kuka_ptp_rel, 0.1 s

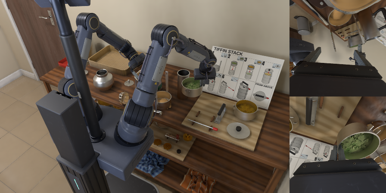R joints -18 38 -50 92 35 44 105, 543 -321 188, 29 15 -94, -49 87 -1, 4. L joints -19 44 -19 96 55 69 28, 451 -14 226, -21 -82 -53, 86 -41 29, 110. Torso joints 585. Base. Camera -537 -653 1012, 64 44 -63, 52 -85 -7

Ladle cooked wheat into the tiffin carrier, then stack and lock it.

R: PTP_REL {A1 -4.78, A2 -1.91, A3 -2.06, A4 2.16, A5 -1.80, A6 -0.10, A7 3.33}
R: GRIP(0.0)
L: PTP_REL {A1 -1.86, A2 -3.17, A3 -0.51, A4 2.97, A5 -3.22, A6 -1.69, A7 -2.39}
